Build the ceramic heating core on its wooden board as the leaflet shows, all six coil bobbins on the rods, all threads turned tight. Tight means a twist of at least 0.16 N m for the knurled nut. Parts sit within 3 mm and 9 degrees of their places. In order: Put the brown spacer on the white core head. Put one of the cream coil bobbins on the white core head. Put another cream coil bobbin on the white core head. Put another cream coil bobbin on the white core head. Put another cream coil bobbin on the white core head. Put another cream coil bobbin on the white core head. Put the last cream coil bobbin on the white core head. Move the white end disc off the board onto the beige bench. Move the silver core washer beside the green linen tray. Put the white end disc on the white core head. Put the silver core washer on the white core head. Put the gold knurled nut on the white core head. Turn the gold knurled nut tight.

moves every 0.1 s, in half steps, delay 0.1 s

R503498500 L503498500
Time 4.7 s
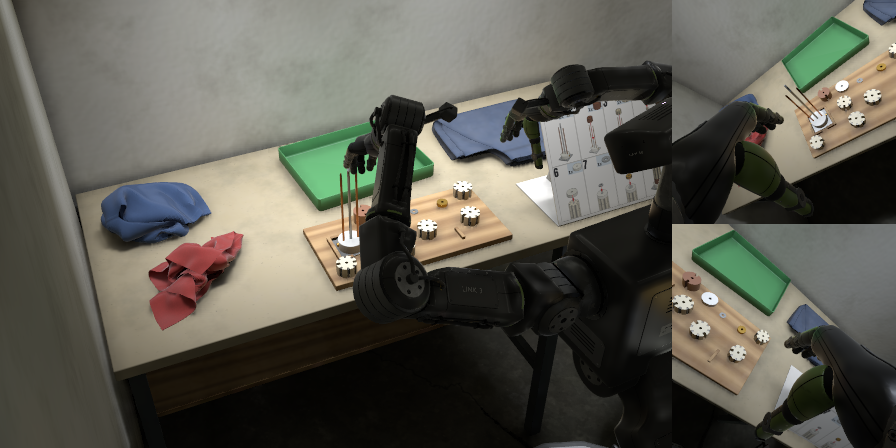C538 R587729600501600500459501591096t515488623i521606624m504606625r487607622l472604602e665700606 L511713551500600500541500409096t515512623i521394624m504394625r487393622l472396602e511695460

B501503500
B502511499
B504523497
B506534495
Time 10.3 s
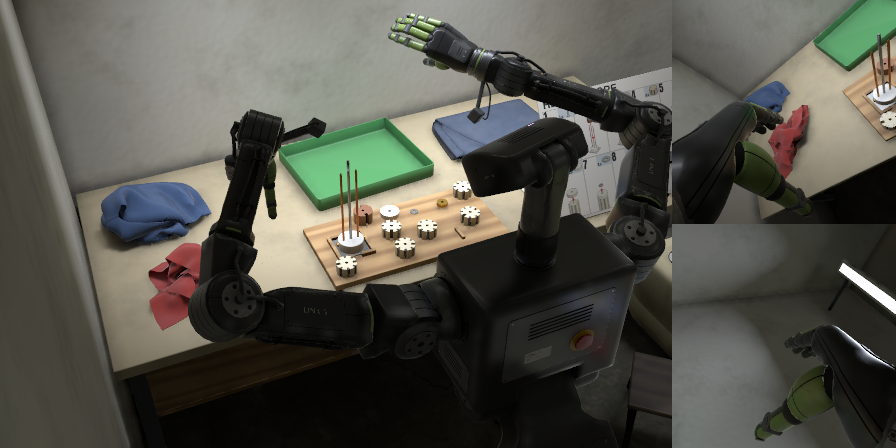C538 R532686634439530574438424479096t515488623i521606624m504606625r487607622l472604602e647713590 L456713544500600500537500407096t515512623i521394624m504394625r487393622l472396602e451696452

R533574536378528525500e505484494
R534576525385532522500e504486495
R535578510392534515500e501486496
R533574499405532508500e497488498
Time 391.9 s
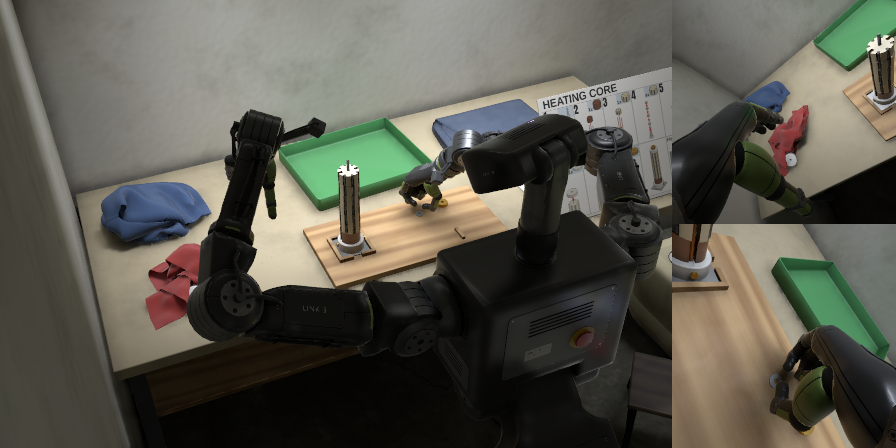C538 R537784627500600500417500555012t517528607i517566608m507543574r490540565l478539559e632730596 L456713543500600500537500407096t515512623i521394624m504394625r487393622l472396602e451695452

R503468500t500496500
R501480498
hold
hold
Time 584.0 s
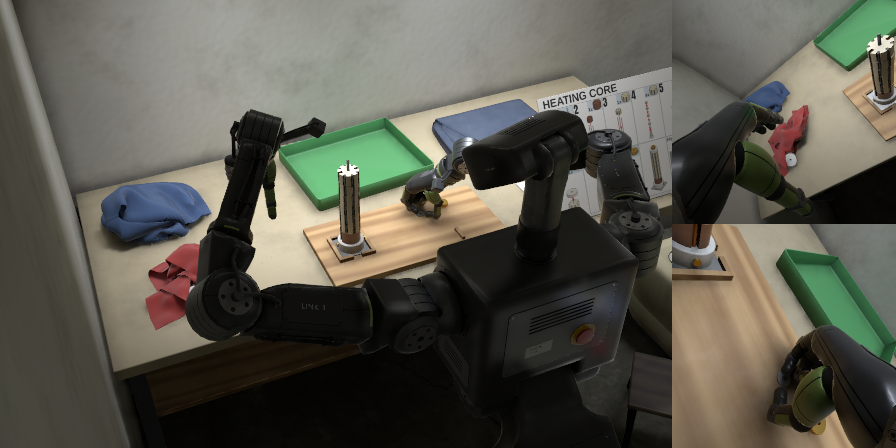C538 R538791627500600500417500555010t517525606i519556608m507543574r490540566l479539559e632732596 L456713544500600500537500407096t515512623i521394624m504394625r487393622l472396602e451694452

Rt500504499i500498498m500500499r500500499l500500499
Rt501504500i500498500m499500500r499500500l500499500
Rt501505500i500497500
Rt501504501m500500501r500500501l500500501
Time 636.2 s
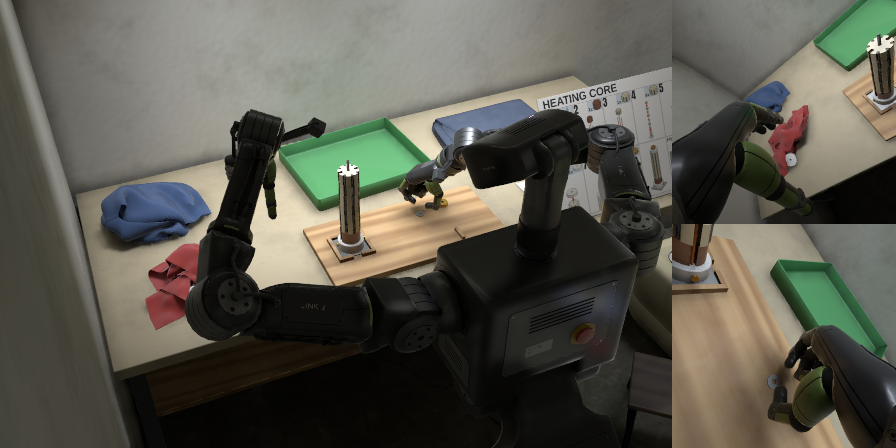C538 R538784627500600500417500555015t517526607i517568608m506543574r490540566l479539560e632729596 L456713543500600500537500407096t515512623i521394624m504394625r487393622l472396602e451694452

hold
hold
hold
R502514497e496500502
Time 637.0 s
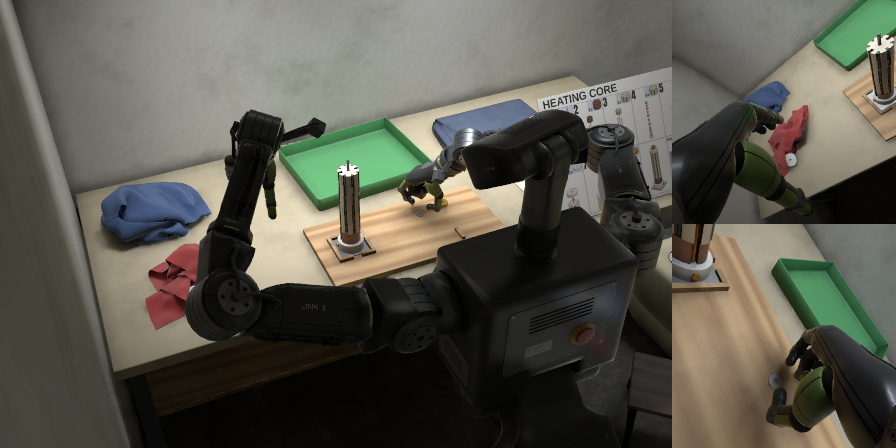C538 R538787627500600500417500555018t517524606i517570608m506543574r490540566l479539560e632730596 L456713544500600500537500407096t515512623i521394624m504394625r487393622l472396602e451694452

R504518498
R503508500
R503502500
hold
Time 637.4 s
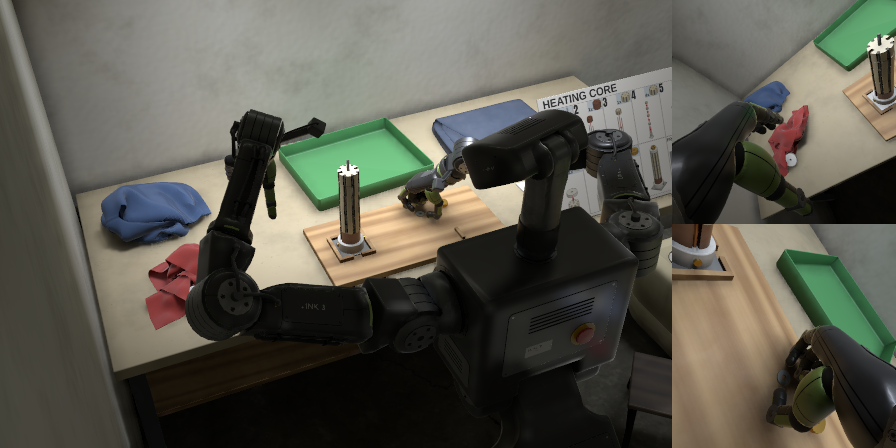C538 R538791627500600500417500555018t517524606i517570608m506543574r490540566l479539560e632732596 L456713543500600500537500407096t515512623i521394624m504394625r487393622l472396602e451694452

hold
Rt500505500i501495500
hold
Ri500495500
Ri500495500
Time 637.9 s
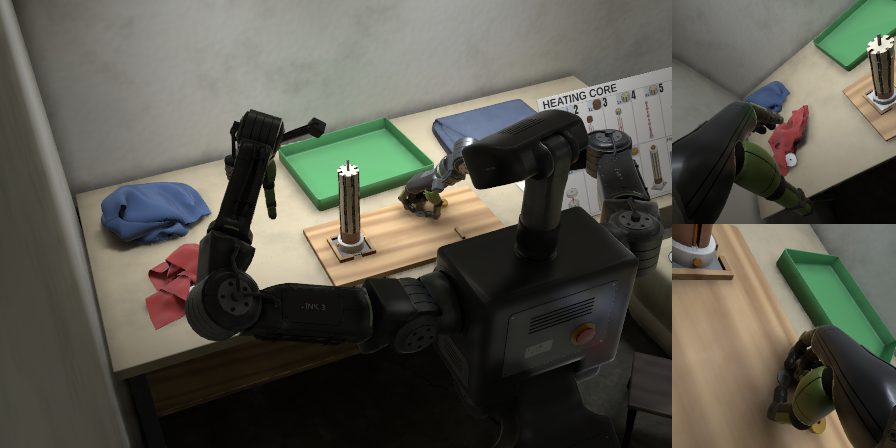C538 R538791627500600500417500555011t517528606i518565608m506543574r490540566l479539560e632732596 L456713544500600500537500407096t515512623i521394624m504394625r487393622l472396602e451694452

Rt500501500i500495500
Rt500497500i501495500
Rt500496500i501495500
Ri501495500
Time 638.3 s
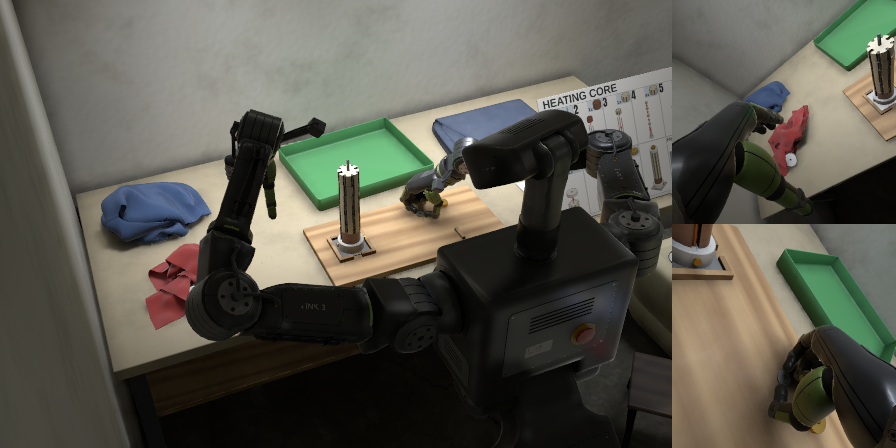C538 R538791627500600500417500555009t517528606i518561608m506543574r490540566l479539560e632732596 L456713544500600500537500407096t515512623i521394624m504394625r487393622l472396602e451694452

Ri501495500
Ri500495500
Ri500495500
Rt500502500i500499499
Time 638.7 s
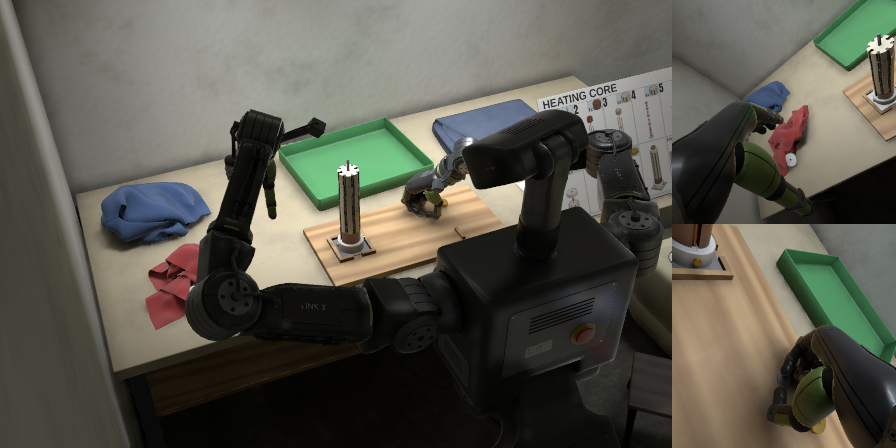C538 R538791627500600500417500555009t517525606i519554608m506543574r490540566l479539560e632732596 L456713544500600500537500407096t515512623i521394624m504394625r487393622l472396602e451694452

Rt500505499i500497498m500500498r500500498l500500498
Rt501506499i501497498m500500497r500500497
Rt500504499m500500497l501500497
Rt500503501i500499501m500500502r500500502l500500501
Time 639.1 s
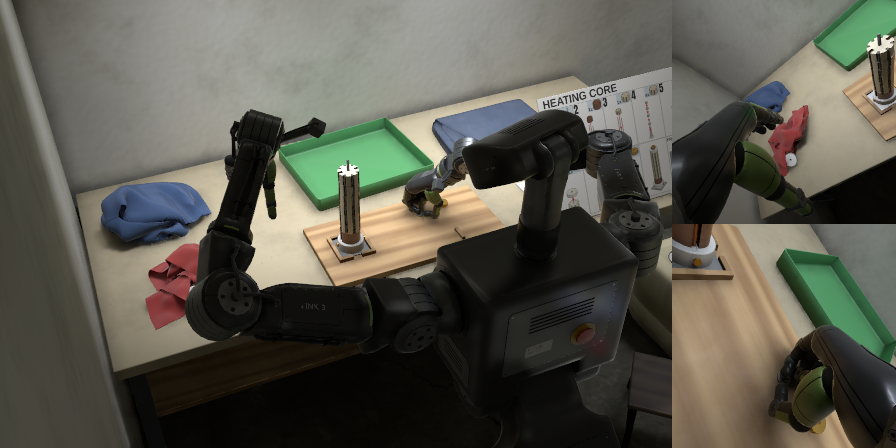C538 R538791627500600500417500555002t518530606i519551607m506543572r491540564l479539558e632732596 L456713544500600500537500407096t515512623i521394624m504394625r487393622l472396602e451694452

Rt500504501l500500502
Rt500504501
Rt500505500
Rt500505500
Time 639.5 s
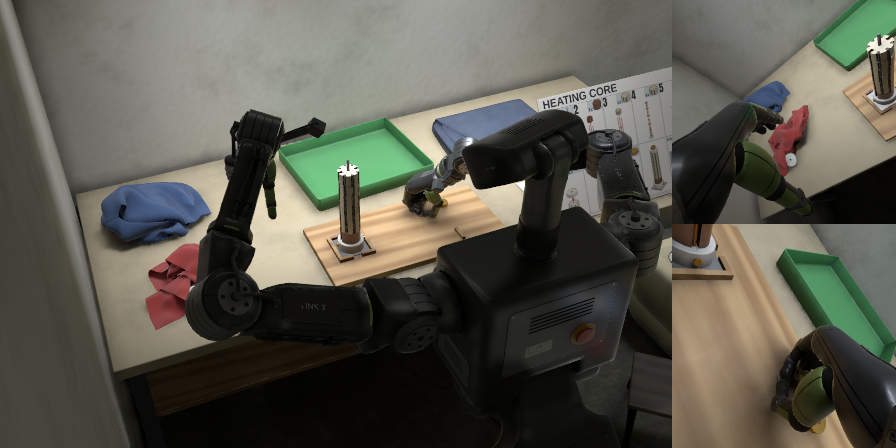C538 R538791627500600500417500555000t518535607i519551608m507543574r491540566l479539559e632732596 L456713544500600500537500407096t515512623i521394624m504394625r487393622l472396602e451694452

Rt500505500
Rt500505500
Rt500505500
Rt500502498i500497498r500500499
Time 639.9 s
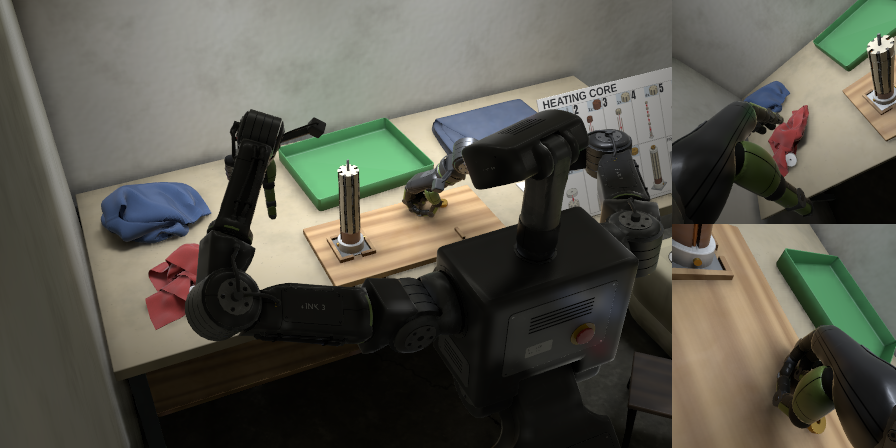C538 R538791627500600500417500555000t517539607i519552608m507543574r491540566l479539559e632732596 L456713544500600500537500407096t515512623i521394624m504394625r487393622l472396602e451694452

Rt501504497i501495497m500500497r500500497l500500497
R503492500t501501498i501497498m500500498r500500498l500500498
R503480500t500495500i499506500l500500499
R501466498t500488500i498516500m500500502r499500502l500500502
R502462497t499486500i498517500
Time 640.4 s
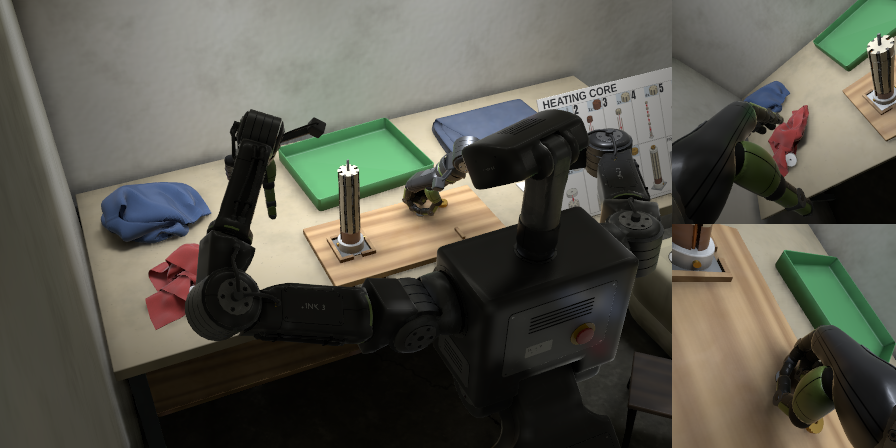C538 R538790627500600500417500555000t518539606i519552607m507543572r491540564l478539557e632731596 L456713544500600500537500407096t515512623i521394624m504394625r487393622l472396602e451694452

R503462500t499488500i498514500
R503464500i499506500
R501474498t500497500l501500500
R501486498
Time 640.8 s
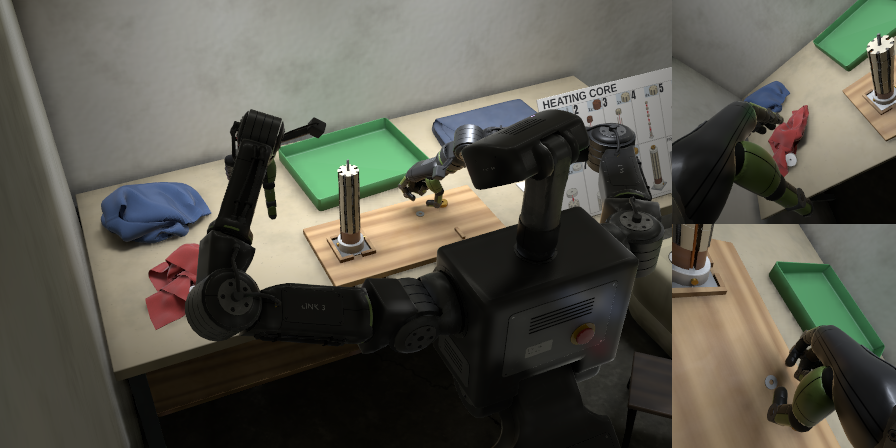C538 R538781627500600500417500555017t517524606i517570607m507543574r490540566l478539559e632727596 L456713544500600500537500407096t515512623i521394624m504394625r487393622l472396602e451694452

hold
hold
hold
R503516500e496500502
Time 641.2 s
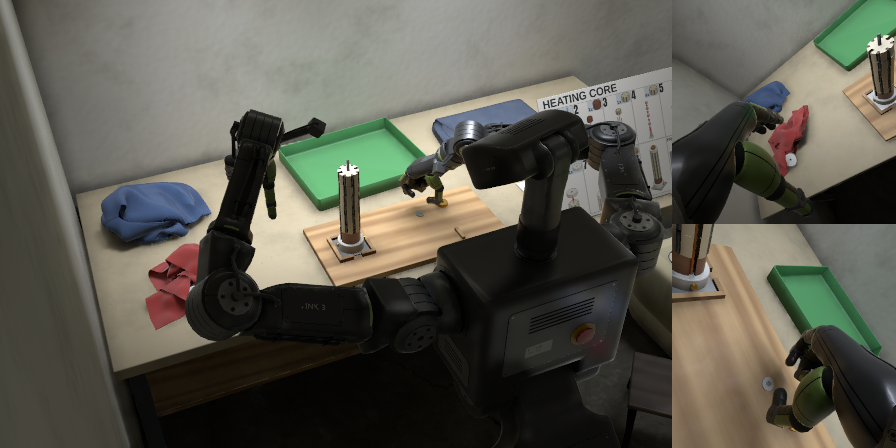C538 R538780627500600500417500555018t517524606i517570607m507543574r490540566l479539559e632727596 L456713544500600500537500407096t515512623i521394624m504394625r487393622l472396602e451694452

R503532500
R501540498
R500538500
R502528501
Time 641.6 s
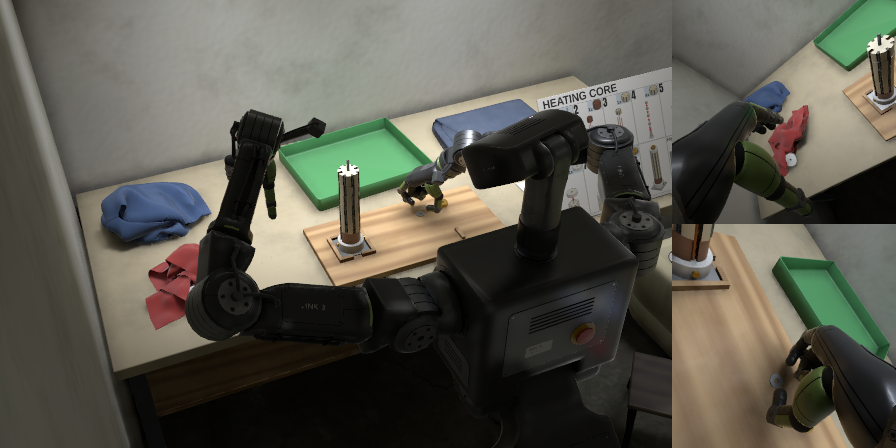C538 R537789627500600500417500555018t517524606i517570607m507543574r490540566l479539559e632730596 L456713544500600500537500407096t515512623i521394624m504394625r487393622l472396602e451694452

R503518500
R504508498
hold
R503498500
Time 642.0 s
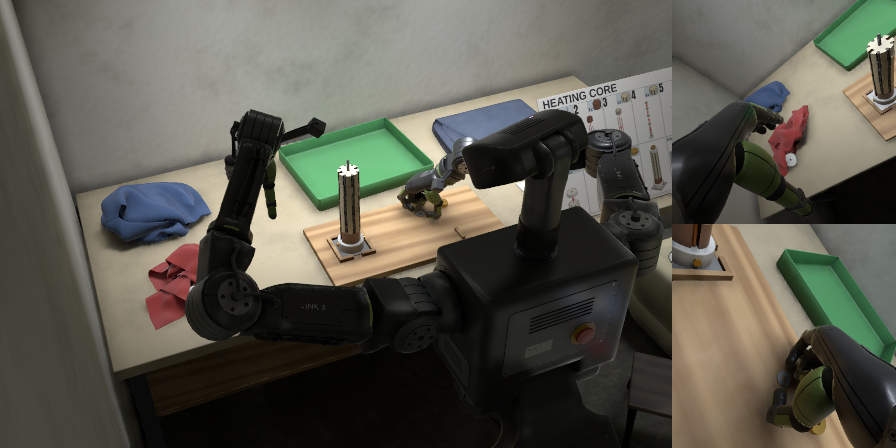C538 R538791627500600500417500555018t517524606i517570607m507543574r490540566l479539559e632732596 L456713543500600500537500407096t515512623i521394624m504394625r487393622l472396602e451694452

hold
Rt500505500i500495500
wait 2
Ri501495500
Rt500501500
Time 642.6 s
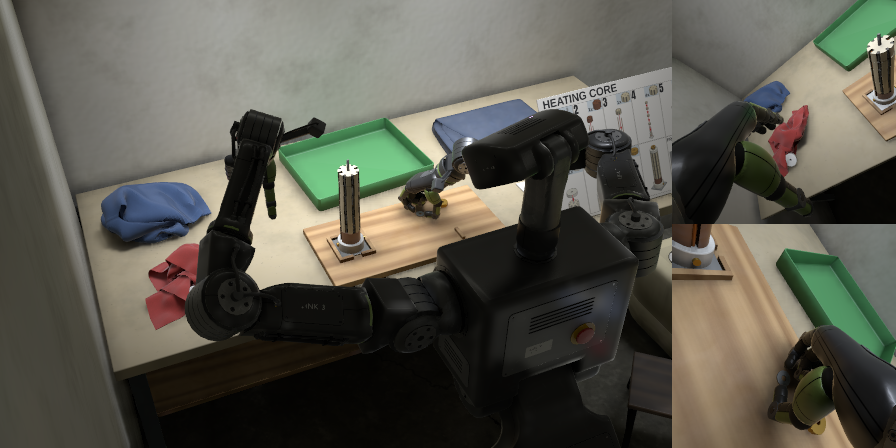C538 R538791627500600500417500555011t517528606i517565608m507543574r490540566l479539559e632732596 L456713544500600500537500407096t515512623i521394624m504394625r487393622l472396602e451694452

Rt500502500i500495500
Rt500503500i500495500
Rt500504500i500495500
Ri501495500
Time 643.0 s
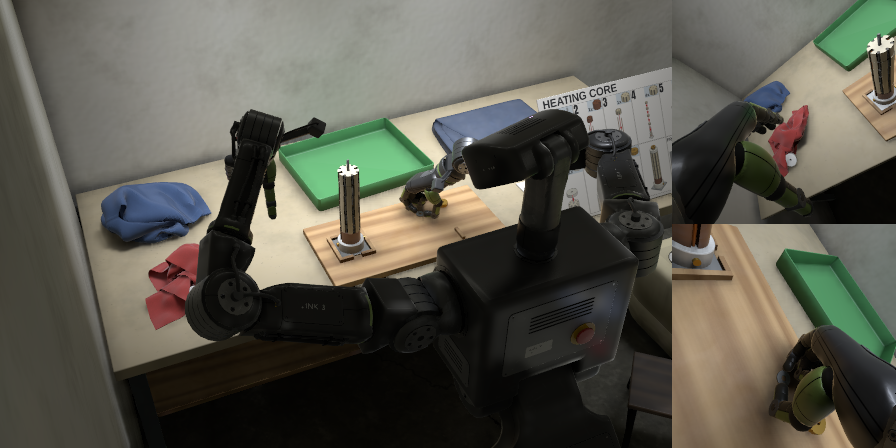C538 R538791627500600500417500555006t517531606i518559608m507543574r490540566l479539559e632732596 L456713544500600500537500407096t515512623i521394624m504394625r487393622l472396602e451694452

Rt501504500i501495500
Ri501495500
Rt500503500i500495500
Rt500503500i500497500
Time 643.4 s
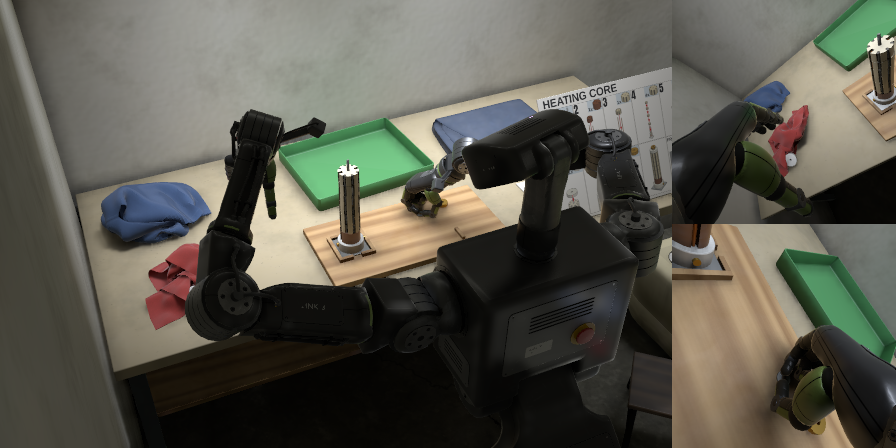C538 R538791627500600500417500555000t518535607i519554608m507543574r490540566l479539559e632732596 L456713544500600500537500407096t515512623i521394624m504394625r487393622l472396602e451694452

Rt500504500
hold
Rt500504500
Rt500505500
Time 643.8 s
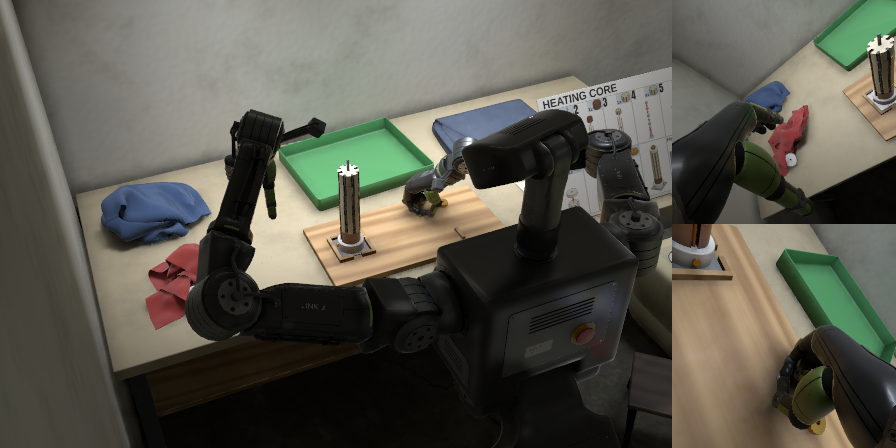C538 R538791627500600500417500555000t518539607i519552608m507543574r490540566l479539559e632732596 L456713544500600500537500407096t515512623i521394624m504394625r487393622l472396602e451694452

Rt500501499i500498499
Rt500502498i500497498m500500498r500500498l500500499
R503496500l500500498
R503486500t500498499i500502499
R503472500t500490500i499512500m499500501r500500501l501500500
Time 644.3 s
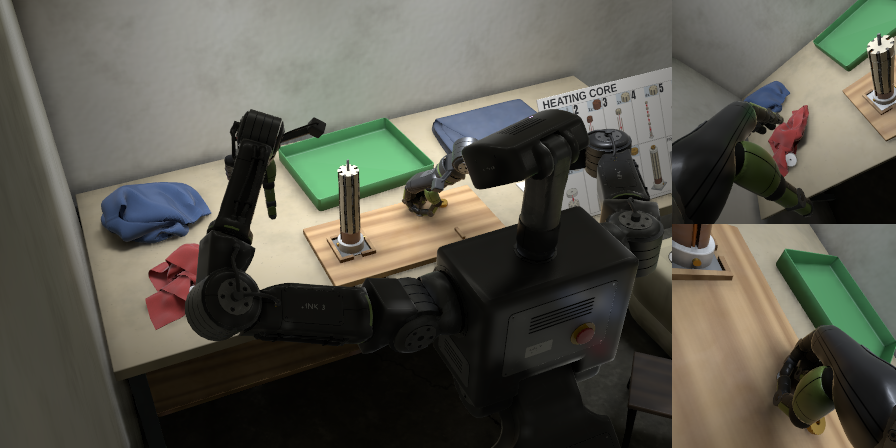C538 R538791627500600500417500555000t517540606i519551608m507543572r490540564l479539558e632732596 L456713544500600500537500407096t515512623i521394624m504394625r487393622l472396602e451694452

R502464497t499486501i498516500l500500502
R501460498t500489500i498516501m500500502
R501462498t500492500m500500501
R503468500i499504500
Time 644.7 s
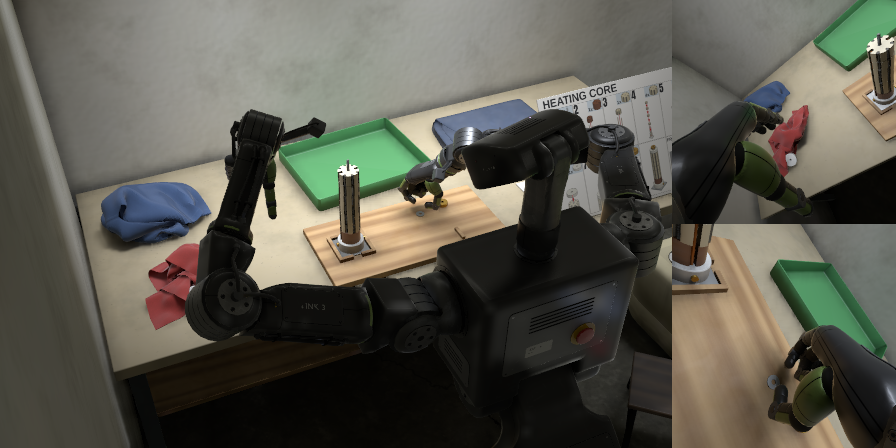C538 R538784627500600500417500555014t517527606i517568608m506543574r490540566l478539559e632729596 L456713543500600500537500407096t515512623i521394624m504394625r487393622l472396602e451694452

R503480500
hold
hold
R502516497
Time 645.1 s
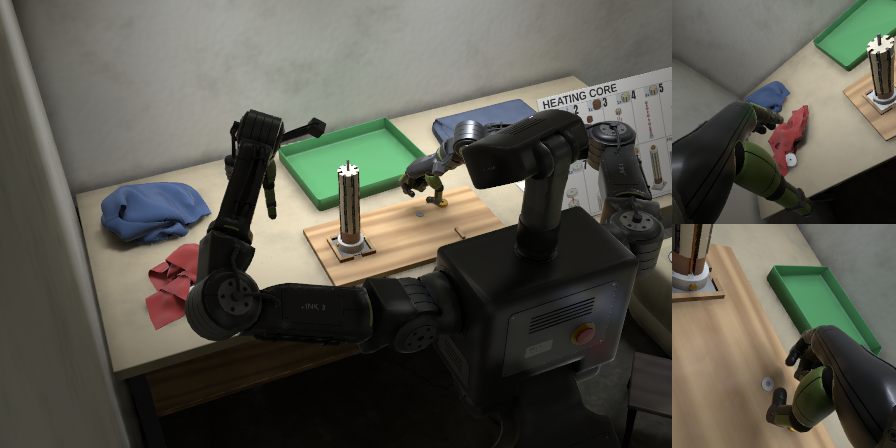C538 R538780627500600500417500555018t517524606i517570608m506543574r490540566l478539560e632727596 L456713544500600500537500407096t515512623i521394624m504394625r487393622l472396602e451694452

R502532497e497512500
R504540498e497512500
R503536500
R504530498
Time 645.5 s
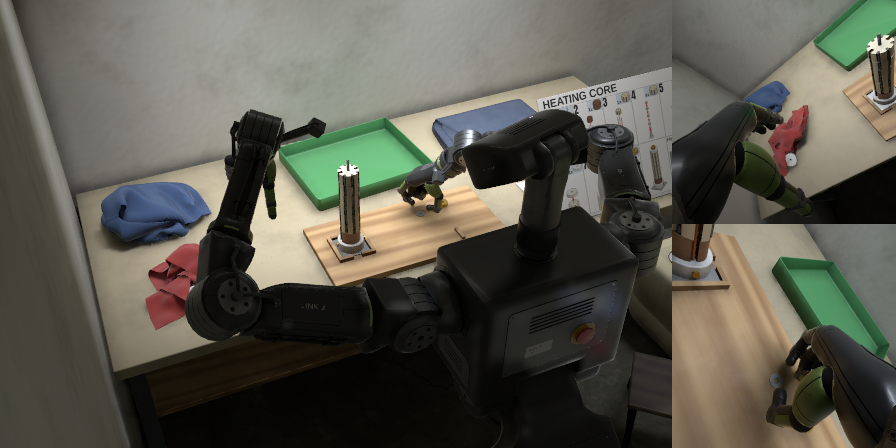C538 R538788627500600500417500555018t517524606i517570608m506543574r490540566l478539560e632730596 L456713544500600500537500407096t515512623i521394624m504394625r487393622l472396602e451694452

R504520498
hold
hold
hold
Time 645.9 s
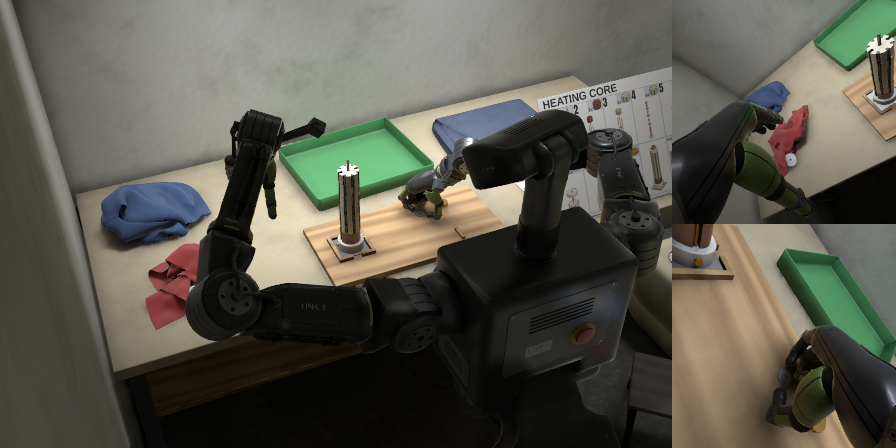C538 R538791627500600500417500555018t517524606i517570608m506543574r490540566l478539560e632731596 L456713543500600500537500407096t515512623i521394624m504394625r487393622l472396602e451694452

Rt500505500i501495500
hold
hold
Ri500495500
Rt500501500i500495500
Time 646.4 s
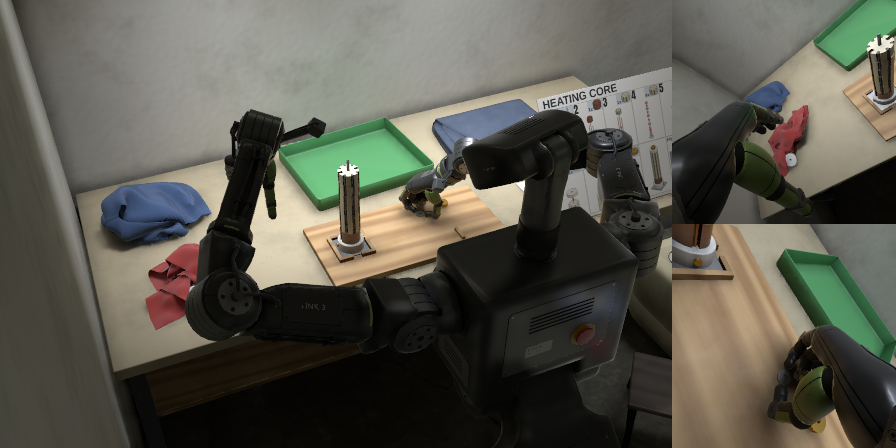C538 R538791627500600500417500555010t517529606i518565608m506543574r490540566l478539560e632731596 L456713544500600500537500407096t515512623i521394624m504394625r487393622l472396602e451694452

Rt500497500i501495500
Rt500496500i501495500
Ri501495500
Ri500495500
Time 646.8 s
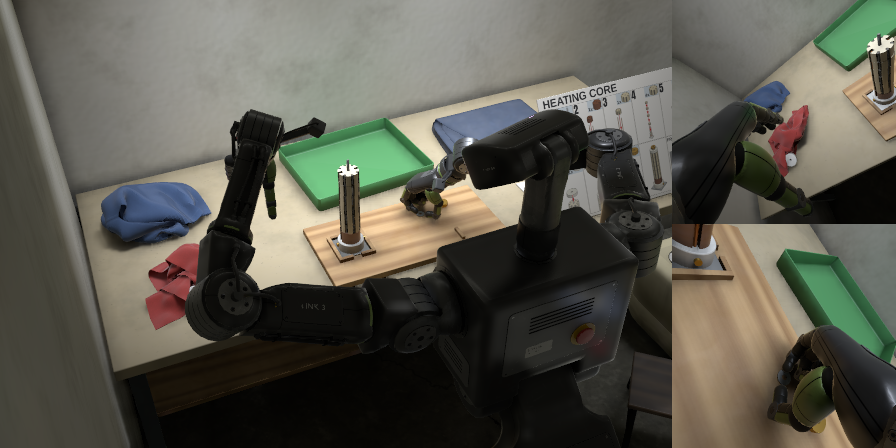C538 R538791627500600500417500555010t517526606i519558608m506543574r490540566l478539560e632731596 L456713544500600500537500407096t515512623i521394624m504394625r487393622l472396602e451694452

Ri500495500
Ri500495500
Rt500501500i500499500
Rt500504499i500498498m500500499r500500499l501500499
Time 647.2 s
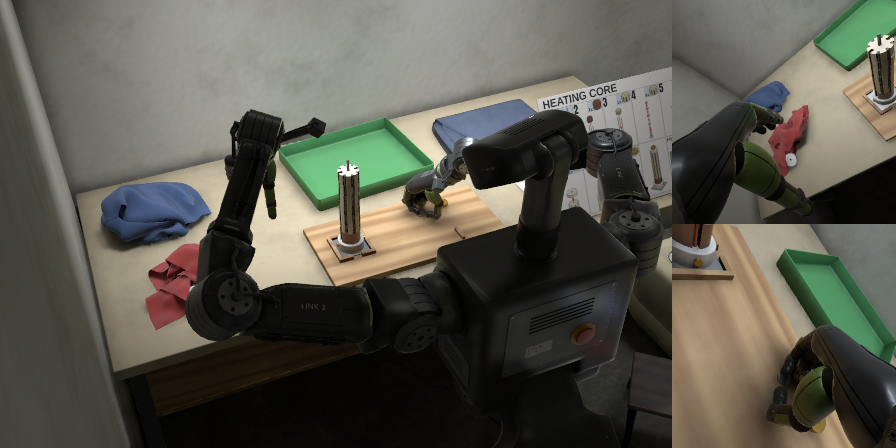C538 R538791627500600500417500555008t517525606i519554608m506543574r490540566l478539560e632731596 L456713544500600500537500407096t515512623i521394624m504394625r487393622l472396602e451694452

Rt500504500i500497499m500501500r500500501l501500500
Rt500505500
Rt500504501m500500501r500500501
Rt500505500i500499500
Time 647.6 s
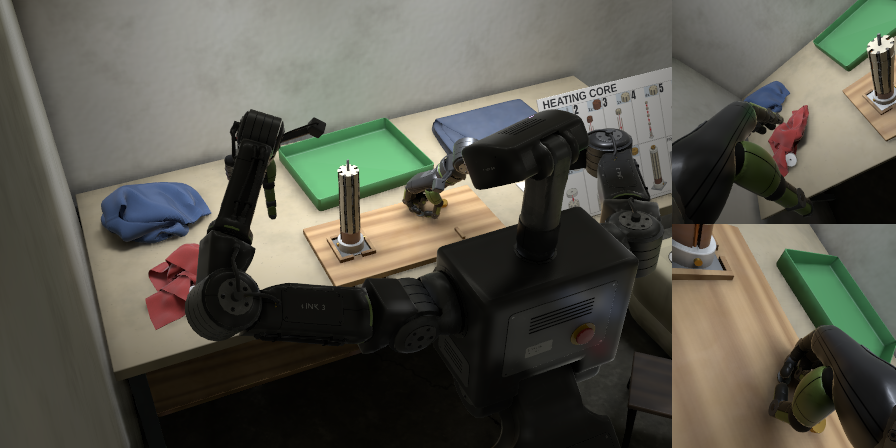C538 R538791627500600500417500555002t517530606i519552608m506544574r490540566l479539560e632731596 L456713544500600500537500407096t515512623i521394624m504394625r487393622l472396602e451694452

Rt500505500
Rt500505500
Rt500505500
Rt500505500
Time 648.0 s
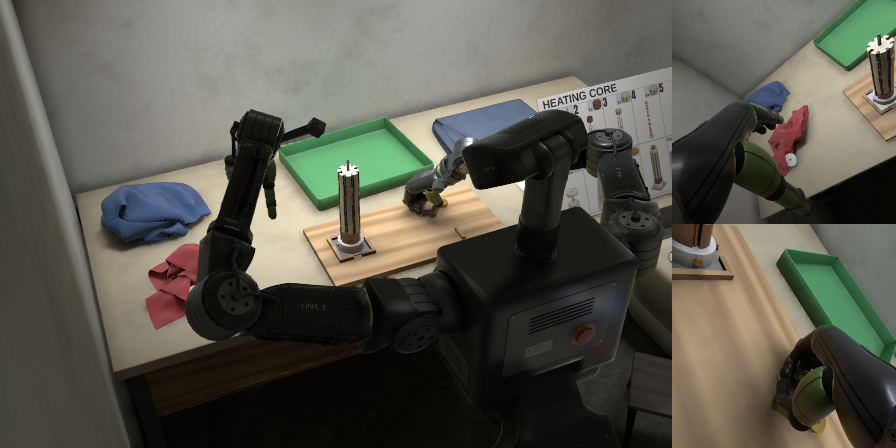C538 R538791627500600500417500555000t517537607i519551608m506543574r490540566l479539560e632731596 L456713544500600500537500407096t515512623i521394624m504394625r487393622l472396602e451694452

Rt500505500
Rt500505500
Rt500502499i500498499r500500499
Rt501502498i501497499m500500497r500500497l500500498
R501492498t500500498i500498499m500500498r500500498
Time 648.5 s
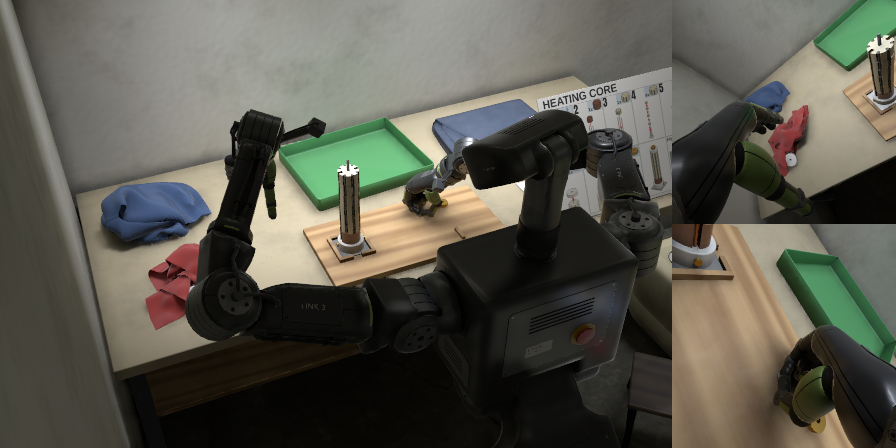C538 R538791627500600500417500555000t517540607i519552608m506543574r490540566l479539560e632731596 L456713544500600500537500407096t515512623i521394624m504394625r487393622l472396602e451694452

R501480498t500494500i499507500m500500499r500500499l500500499
R503468500t500487500i498516500m500500502r500500501l500500501
R503462500t500486501i498516500r500500502
R503462500i499513500
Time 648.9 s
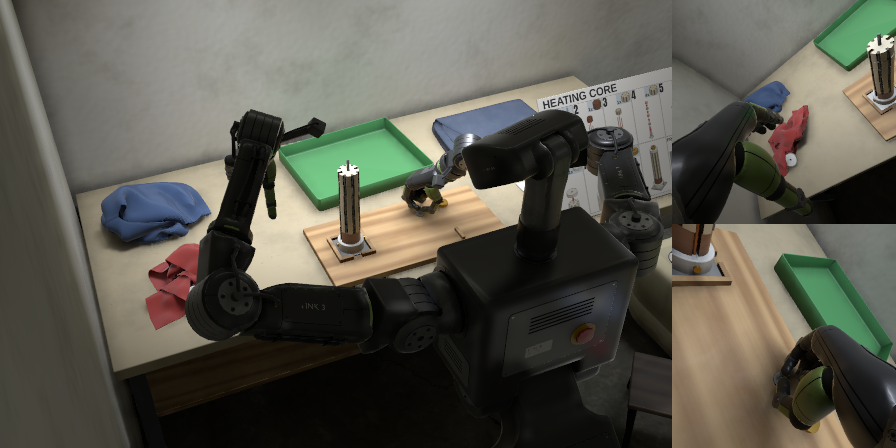C538 R538787627500600500417500555006t517532607i518561608m506543573r490540565l478539559e632729596 L456713543500600500537500407096t515512623i521394624m504394625r487393622l472396602e451694452

R501464498t500494501i499506500
R501474498t500498499
R502488497t500499499
R504496498
